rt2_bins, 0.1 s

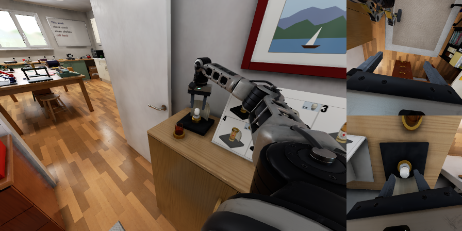R 418 -580 118, 1 0 -100, 93 36 1, 50. L 226 335 409, 0 0 -100, 0 100 0, 110. Base. Head -46 30. Camera 103 -65 401, 60 -62 -50, -72 -70 0

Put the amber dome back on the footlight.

0 128 136 134 128 128 137 97 128 128 128 128 128 128 0 128 128 128 128 128
